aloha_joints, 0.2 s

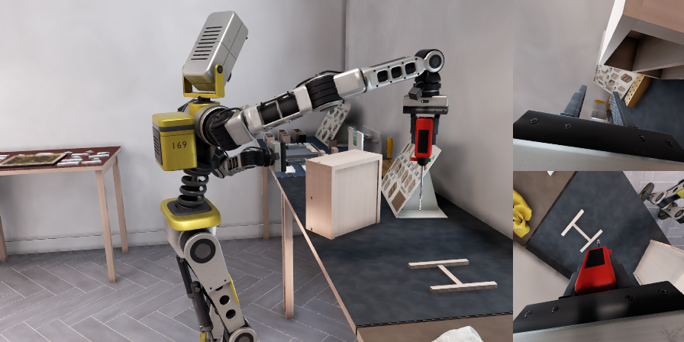R joints 121 43 -121 37 -70 102 127, 526 -481 1186, 1 0 -100, -68 73 0, 42. L joints 28 26 -74 131 -51 -81 -20, 416 35 1058, 99 -11 0, 0 0 -100, 44. Torso joints 462. Base. Camera -338 -1458 1432, 34 90 -25, 93 -36 -3
[0.485, 0.447, -1.299, 2.292, -0.889, -1.417, -0.354, 0.40, 2.110, 0.751, -2.107, 0.641, -1.220, 1.785, 2.218, 0.38, 0.462, 0.000, 0.000, 0.000]

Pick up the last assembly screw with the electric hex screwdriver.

[0.494, 0.297, -1.358, 2.204, -0.921, -1.426, -0.388, 0.40, 2.112, 0.752, -2.107, 0.643, -1.221, 1.787, 2.219, 0.29, 0.463, 0.000, 0.000, 0.000]
